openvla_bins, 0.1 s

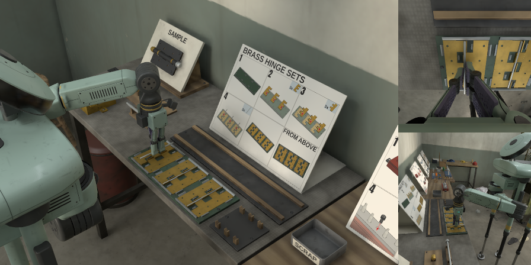R -131 45 1614, 5 81 58, 60 44 -67, 3. Camera 1025, -5 -81 -59

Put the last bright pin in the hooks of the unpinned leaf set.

128 129 129 128 128 128 0
